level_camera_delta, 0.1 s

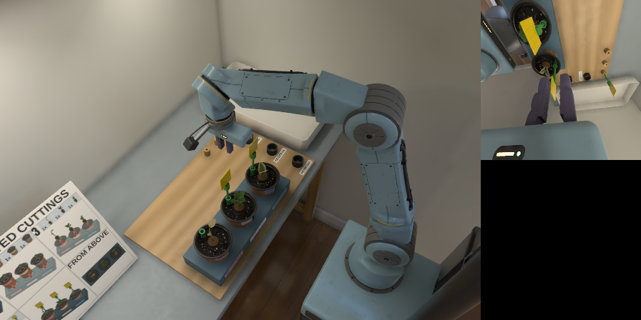R -70 704 615, 1 100 3, -84 -1 54, 16. Base. Camera 1797, -3 78 62, 100 4 0

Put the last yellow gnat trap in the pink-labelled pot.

R503512559499499501500
